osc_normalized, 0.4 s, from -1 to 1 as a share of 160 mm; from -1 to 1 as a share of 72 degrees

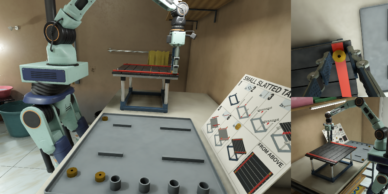R 594 56 247, 0 0 -100, 8 -100 0, 35. Base. Camera 474 -890 362, -2 96 -28, 100 4 5

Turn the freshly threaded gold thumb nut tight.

[0.000, 0.003, -0.003, -0.001, -0.001, 0.341, 0.49, 0.000, 0.000, 0.000]
